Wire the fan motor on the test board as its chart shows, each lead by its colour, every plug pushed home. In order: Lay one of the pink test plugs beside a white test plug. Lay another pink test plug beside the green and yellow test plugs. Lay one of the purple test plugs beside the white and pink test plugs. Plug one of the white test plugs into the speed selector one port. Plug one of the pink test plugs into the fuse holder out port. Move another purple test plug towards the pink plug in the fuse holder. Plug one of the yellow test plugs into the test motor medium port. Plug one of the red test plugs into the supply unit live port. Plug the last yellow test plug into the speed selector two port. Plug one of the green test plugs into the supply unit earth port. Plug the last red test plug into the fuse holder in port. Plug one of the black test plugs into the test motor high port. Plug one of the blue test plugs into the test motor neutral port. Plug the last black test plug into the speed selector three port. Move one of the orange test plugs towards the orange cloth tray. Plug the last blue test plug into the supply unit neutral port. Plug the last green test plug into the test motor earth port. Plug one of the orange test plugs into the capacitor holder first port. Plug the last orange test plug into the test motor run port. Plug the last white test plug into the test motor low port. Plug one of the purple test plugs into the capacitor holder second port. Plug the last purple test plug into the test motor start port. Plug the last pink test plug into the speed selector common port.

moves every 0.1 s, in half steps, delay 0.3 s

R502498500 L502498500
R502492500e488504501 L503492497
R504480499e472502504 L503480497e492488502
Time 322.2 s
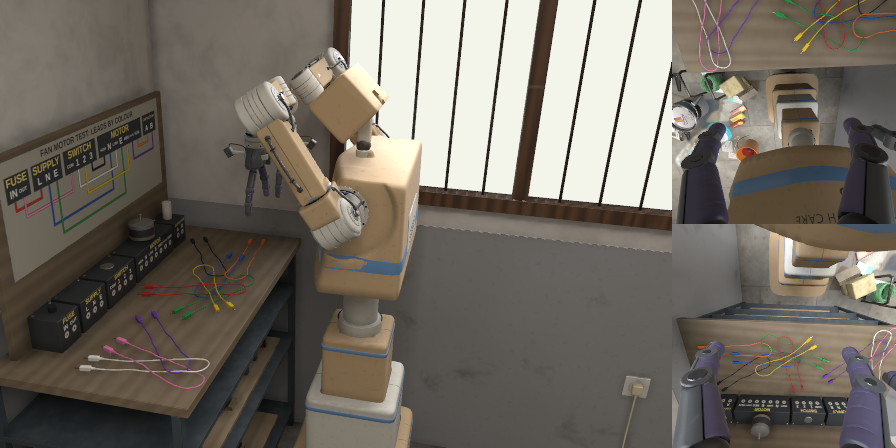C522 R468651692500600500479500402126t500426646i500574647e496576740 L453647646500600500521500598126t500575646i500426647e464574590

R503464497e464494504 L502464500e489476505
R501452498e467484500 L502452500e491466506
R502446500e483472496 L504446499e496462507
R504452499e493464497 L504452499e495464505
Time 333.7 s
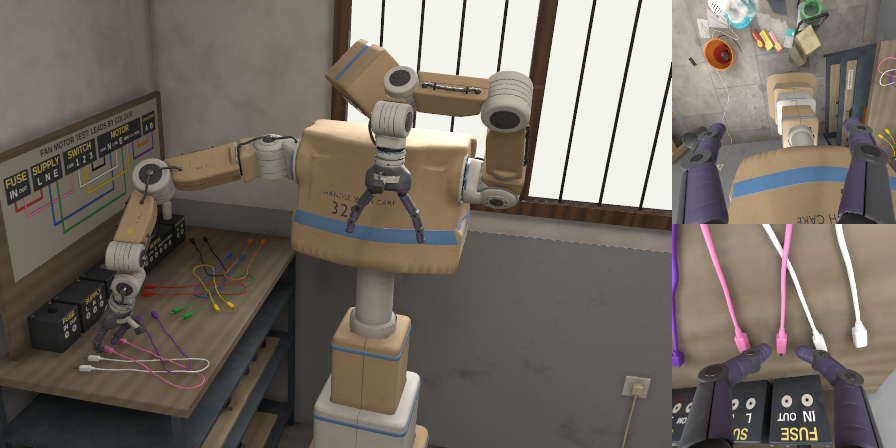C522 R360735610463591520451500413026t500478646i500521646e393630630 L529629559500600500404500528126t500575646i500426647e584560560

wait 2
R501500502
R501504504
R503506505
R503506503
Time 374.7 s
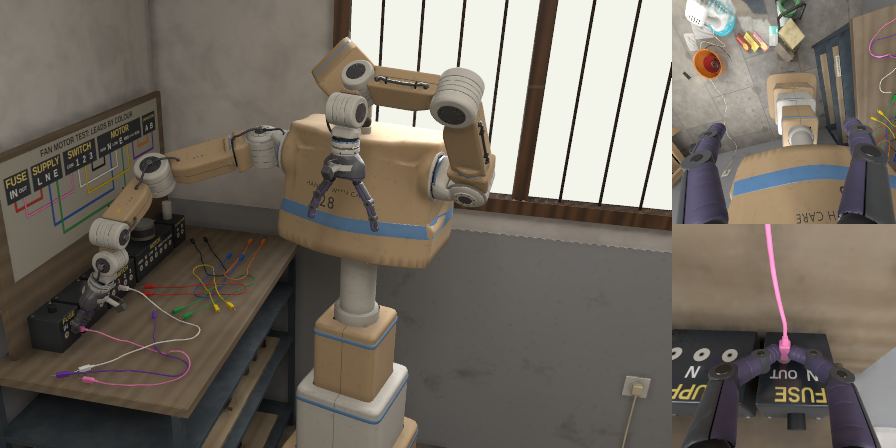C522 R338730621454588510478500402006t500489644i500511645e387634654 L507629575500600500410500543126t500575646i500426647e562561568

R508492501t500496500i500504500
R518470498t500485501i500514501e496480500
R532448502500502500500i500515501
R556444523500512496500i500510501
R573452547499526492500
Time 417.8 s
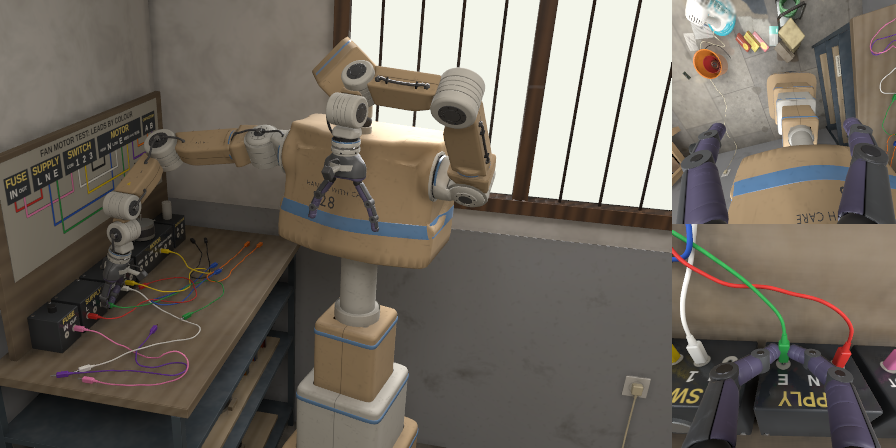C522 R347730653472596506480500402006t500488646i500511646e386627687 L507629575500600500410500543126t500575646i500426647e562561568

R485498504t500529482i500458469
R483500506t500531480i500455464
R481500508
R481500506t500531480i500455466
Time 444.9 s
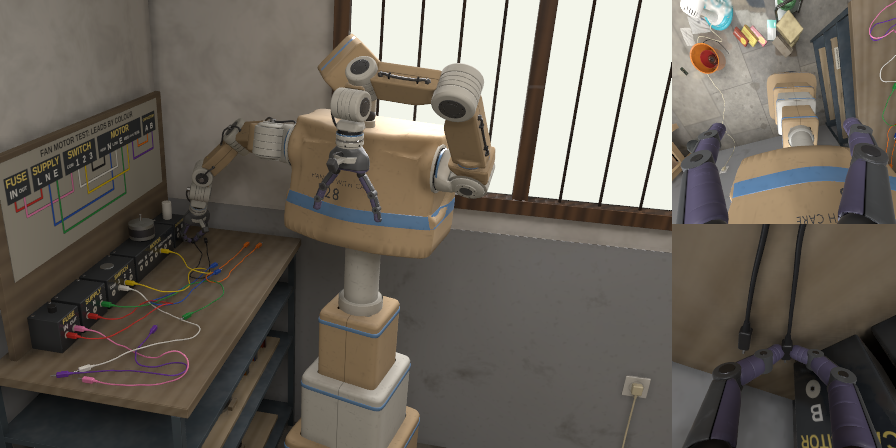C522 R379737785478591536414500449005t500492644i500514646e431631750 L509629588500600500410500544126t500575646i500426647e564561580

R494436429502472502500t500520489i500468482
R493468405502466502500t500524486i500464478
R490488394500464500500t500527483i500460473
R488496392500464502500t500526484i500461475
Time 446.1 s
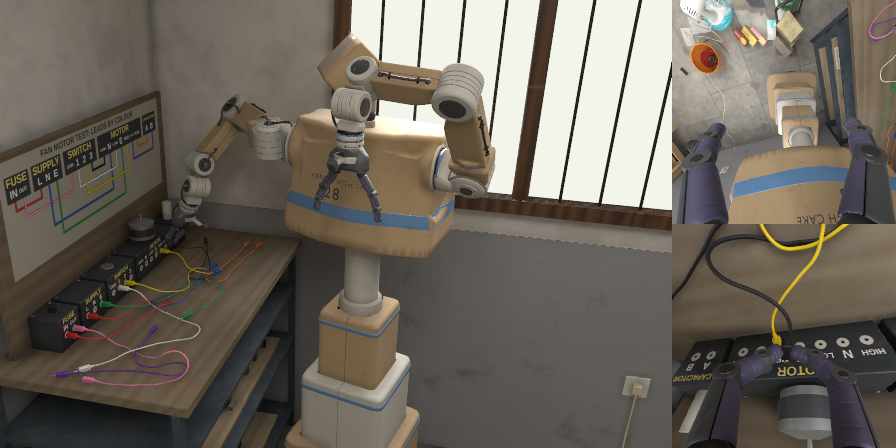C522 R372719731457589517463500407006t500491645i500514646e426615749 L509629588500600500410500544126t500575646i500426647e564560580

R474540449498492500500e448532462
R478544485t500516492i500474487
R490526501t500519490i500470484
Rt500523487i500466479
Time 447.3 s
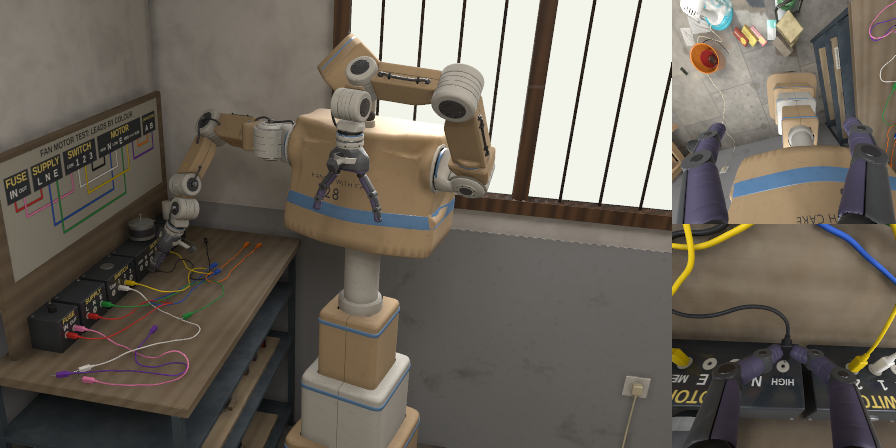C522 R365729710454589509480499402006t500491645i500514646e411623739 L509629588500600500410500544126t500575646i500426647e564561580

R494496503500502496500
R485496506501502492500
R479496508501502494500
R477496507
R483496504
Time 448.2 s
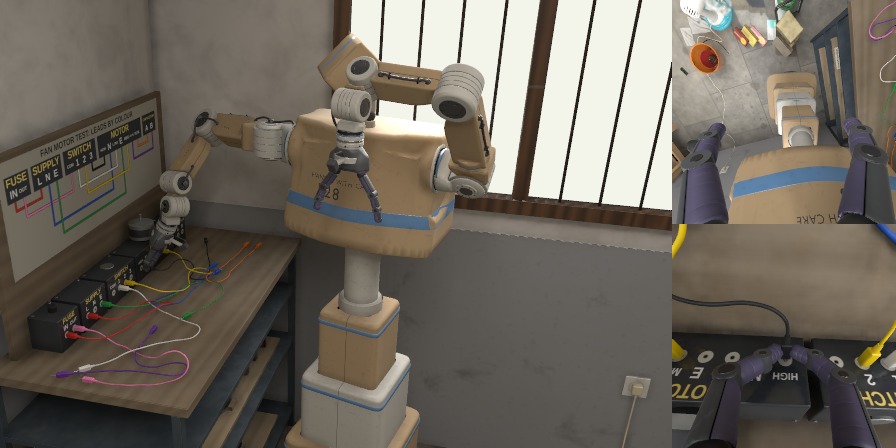C522 R359729711458590509479501402006t500491645i500514646e409623736 L510629588500600500410500544126t500575646i500426647e564561580

R485498504t500528482i500459471
R481498506t500531479i500456467
R477500505
R477500505i500456468
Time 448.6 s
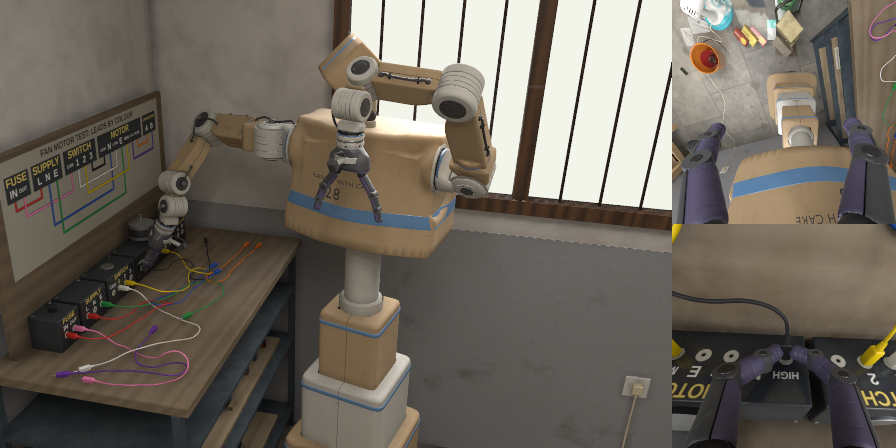C522 R359729711459591509480501402005t500492645i500513645e408623736 L510629588500600500410500544126t500575646i500426647e563561581

hold
hold
R498496502498502504500
R506496501
R508496501
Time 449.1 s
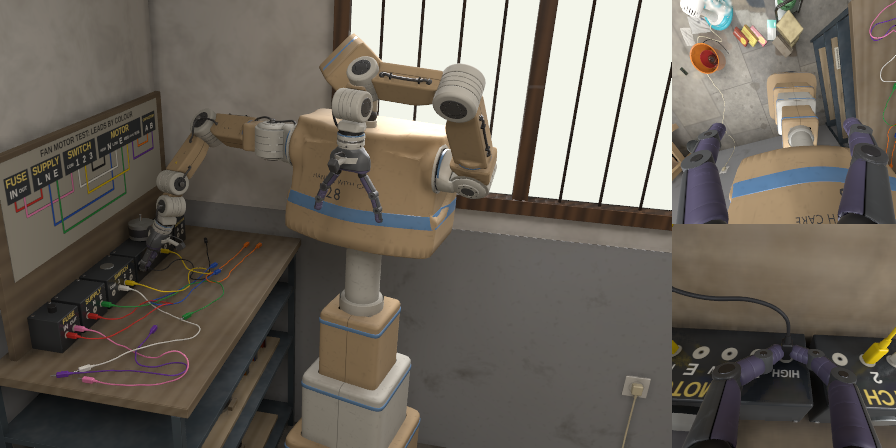C522 R357730712459591509480501402005t500492644i500513645e407623735 L510629588500600500410500544126t500575646i500426647e563561581

hold
hold
Rt500526484i500461475
Rt500521488i500468482
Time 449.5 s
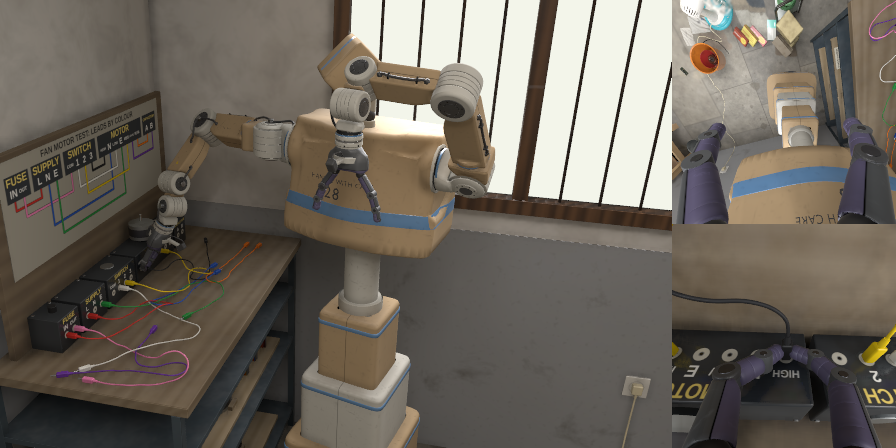C522 R358730711458590509479500402005t500492644i500513645e408623736 L509629588500600500410500544126t500575646i500426647e564561581

Rt500511495i500483493
Rt500501500i500499500
Rt500498500i500501500
R504494500t500496499i500503499
R510482499t500487500i500509500
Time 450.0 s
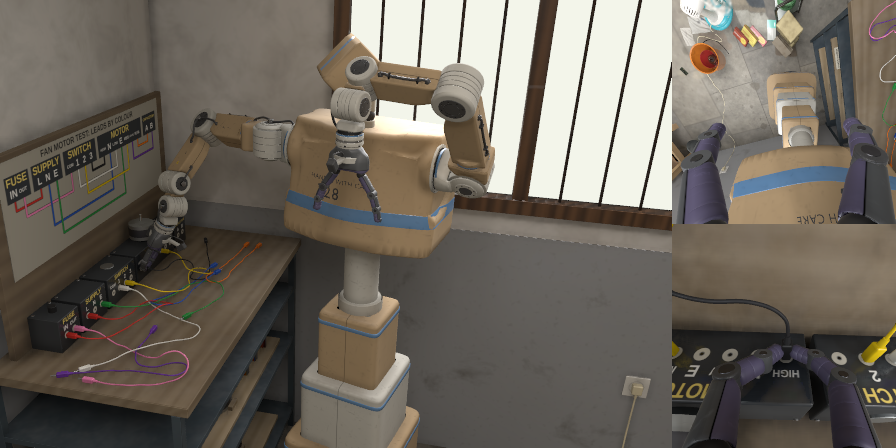C522 R358729711458590509479500402007t500491645i500515646e409623736 L509629588500600500410500544126t500575646i500426647e564561580

R522462499t500482501i500516500
R542448505500506500500t500486501i500511501
R564448517500520500500i500505500e540484537
R573462529498540498500
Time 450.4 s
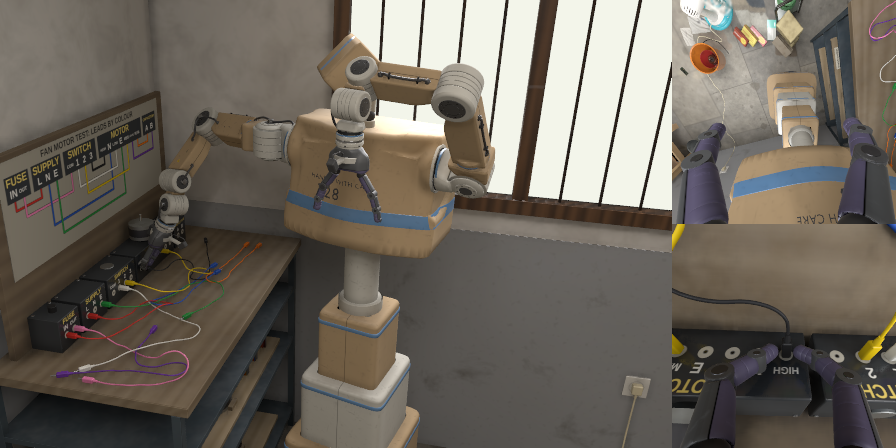C522 R360726711458590509479500402029t500478646i500523646e411621739 L509629588500600500410500544126t500575646i500426647e564561580

R569482532497564494500i500499500
R562496535497582494500
R556502535497586494500
R556502537495586493500
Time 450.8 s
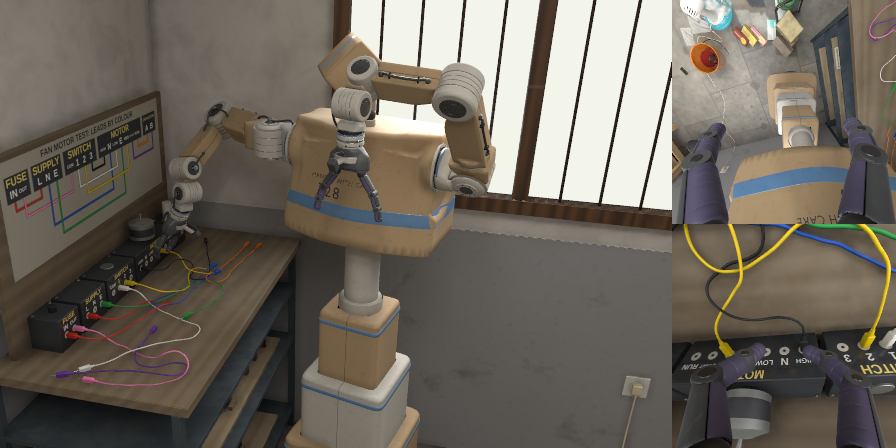C522 R375718717464591519452499413041t500471646i500528646e416618743 L510629588500600500410500544126t500575646i500426647e564560580

R560502541494588495500e483490488
R562502539494586497500e489480491
R558500539494584497500
R558502541494586497500
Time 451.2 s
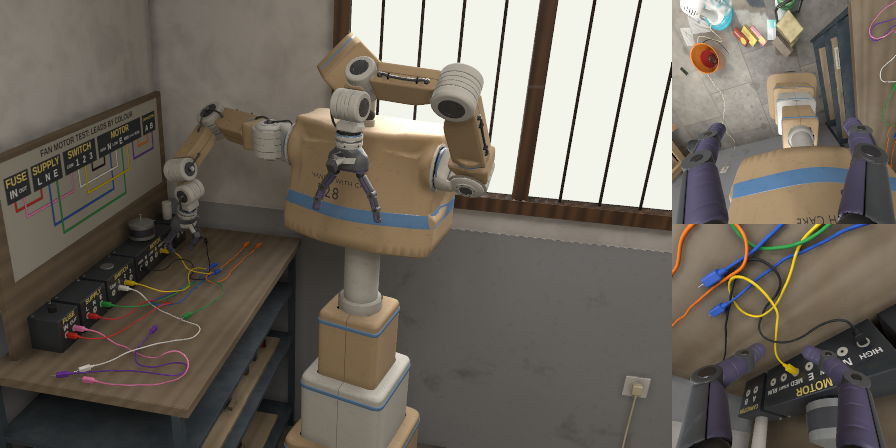C522 R387719725485594532408499460040t500471646i500528646e412617740 L509629588500600500410500544126t500575646i500426647e564561580

R558508541494584499500
R548518534494570501500e531508524
R533528524496550502500e528524519
R521526512498530500500e517530512
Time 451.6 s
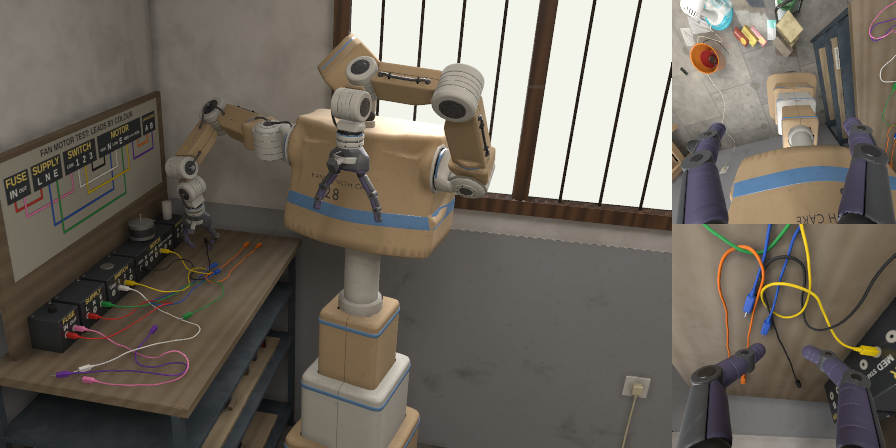C522 R400721734507595530403500523040t500471646i500528646e416615743 L509629588500600500410500544126t500575646i500426647e564561580

R510512503e504516502
hold
hold
hold
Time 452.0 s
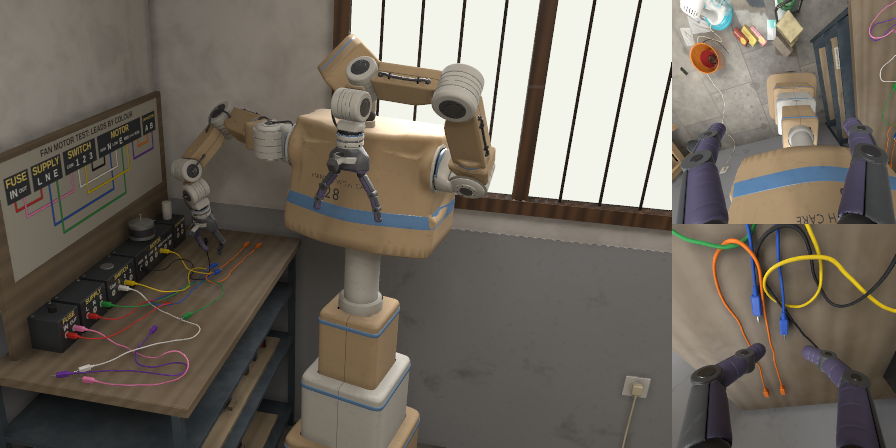C522 R405726737514596526412500547040t500471646i500528646e420619745 L509629588500600500410500544126t500575646i500426647e564561580

R500514500500496502500t500505500i500495500
R500530500500492502500
R500538498500490500500t500505500i500495500
R500538498500492500500t500505500i500495500
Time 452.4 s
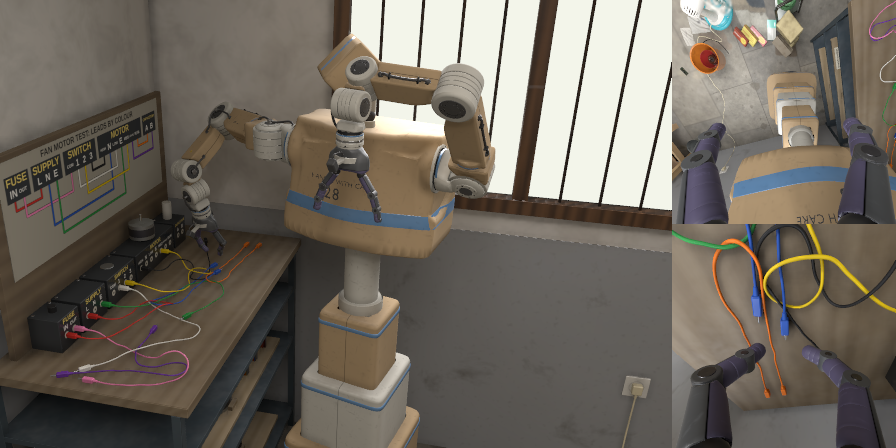C522 R405727737513596526411500546038t500473646i500527646e419620745 L510629588500600500410500544126t500575646i500426647e564561580

R502532500t500504500i500495500e498528496
R504522500t500504500i500495500e506526501
R504514500t500504500i500495500e508520503
R502506500t500504500i500495500e508514503
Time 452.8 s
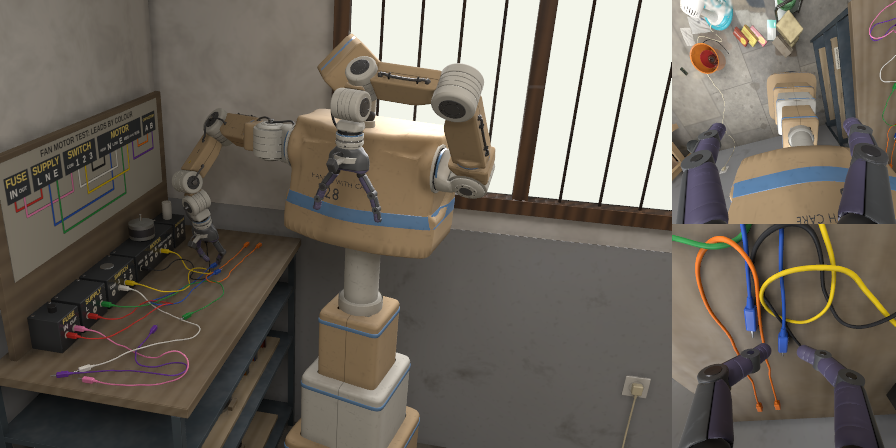C522 R404736736512596527409500541025t500479646i500520646e417625743 L509629588500600500410500544126t500575646i500426647e564561580

Rt500504500i500495500
Rt500504500
Rt500504500i500499500
Rt500505500
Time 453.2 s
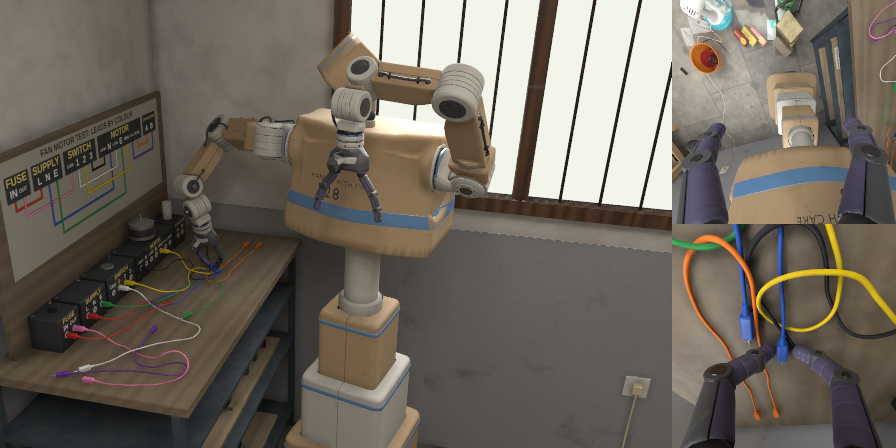C522 R404738736512596527409500541016t500484646i500517647e418628743 L510629588500600500410500544126t500575646i500426647e564561580

Rt500501500i500498500
Rt500512494i500479491
Rt500524486i500462478
Rt500531479i500454466
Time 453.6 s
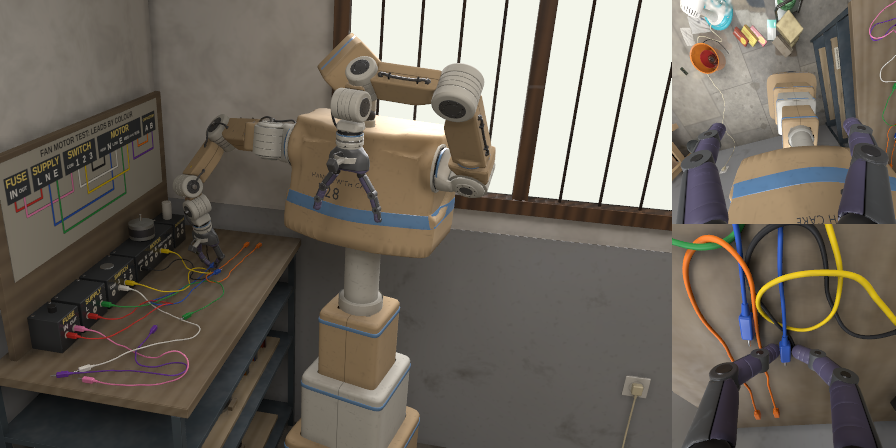C522 R404738736512596527409499541012t500488646i500517647e418629743 L510629588500600500410500544126t500575646i500426647e564561580

Rt500530480i500456467
Ri500456468
hold
hold
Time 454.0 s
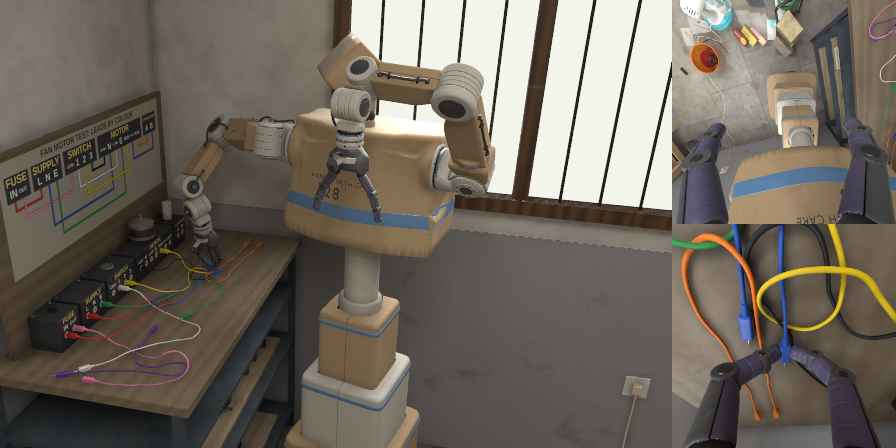C522 R405738736512596527409500541005t500491644i500513645e418629743 L509629588500600500410500544126t500575646i500426647e564561580

hold
R502472500
R502444500500494500500
R498428498500470498500
R489426491502442498500e505454509
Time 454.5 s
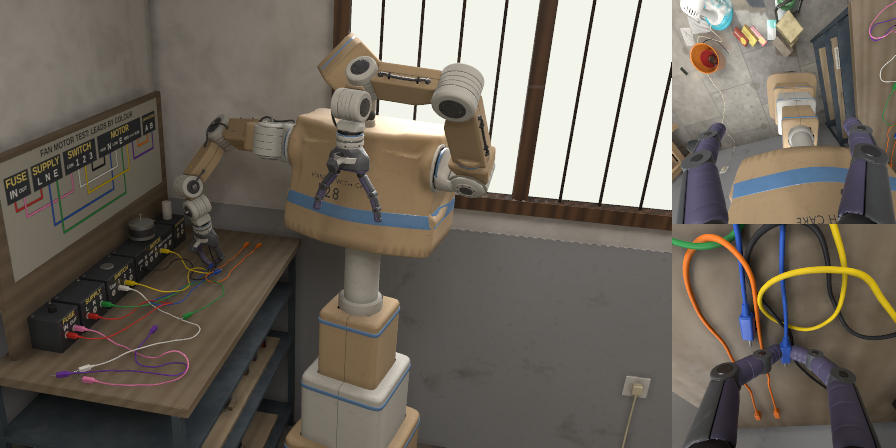C522 R405738736512596527409500541005t500491644i500513645e418627744 L509629588500600500410500544126t500575646i500426647e564561580

R474440481504424500500e496464500
R461458473504418500500e489478495
R453478470504418500500e487488490
R449490468504418502500e489496495
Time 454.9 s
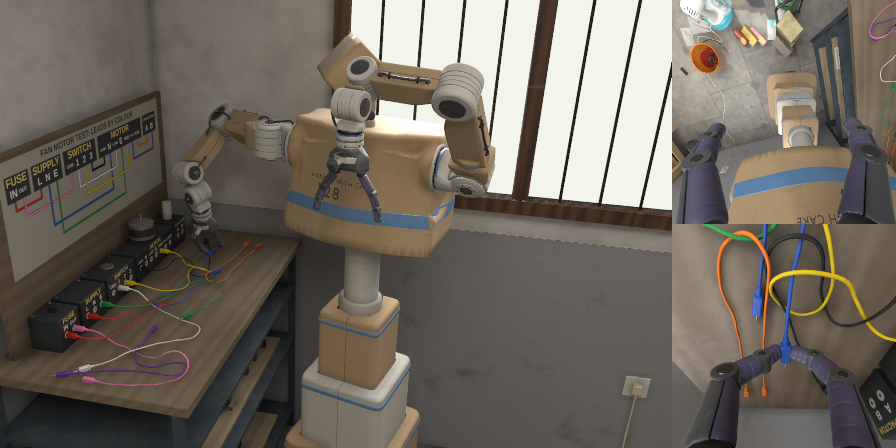C522 R402723735504595530401500512005t500491644i500513645e420618745 L510629588500600500410500544126t500575646i500426647e564561580

R447496468504418502500e498502498
R447496468504416502500
R449498470502416502500
R447502472502420504500
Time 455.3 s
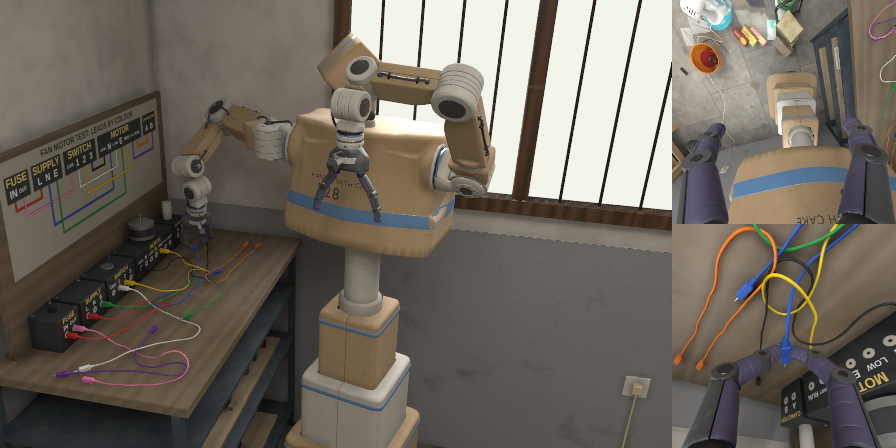C522 R390720728484595528413500451005t500491644i500513645e418616744 L509629588500600500410500544126t500575646i500426647e564561580

R441514473500430504500
R436528477500444504500e489520493
R449540486500468504500e478528483
R468542498e478528483
